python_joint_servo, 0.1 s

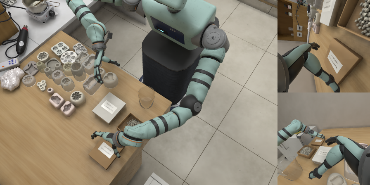R joints 96 87 -72 137 54 -35 134, 514 -75 159, 0 82 -57, 100 0 0, 81, tips 12 -19 99, 18 97 100, 3 97 101. L joints 85 32 -29 55 96 -78 -55, 768 99 49, 50 0 -87, 1 100 0, 81, tips 13 30 90, 18 -109 90, 3 -110 91. Torso joints 83. Camera 876 373 1031, -37 -29 -88, -61 80 -1
right.servo_j([1.680, 1.514, -1.264, 2.393, 0.940, -0.613, 2.333])
right.gripper.move(0.081)
right.move_thumb(0.012, -0.019, 0.099)
right.move_index(0.018, 0.097, 0.100)
right.move_middle(0.003, 0.097, 0.101)
left.servo_j([1.487, 0.562, -0.498, 0.958, 1.683, -1.356, -0.966])
left.gripper.move(0.081)
left.move_thumb(0.013, 0.030, 0.090)
left.move_index(0.018, -0.109, 0.090)
left.move_middle(0.003, -0.110, 0.091)
torso.move(0.083)

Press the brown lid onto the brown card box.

right.move_thumb(0.013, -0.020, 0.098)
right.move_index(0.018, 0.098, 0.100)
left.servo_j([1.460, 0.550, -0.493, 0.946, 1.665, -1.319, -0.996])
left.move_thumb(0.013, 0.028, 0.092)
left.move_index(0.018, -0.108, 0.092)
left.move_middle(0.003, -0.108, 0.093)
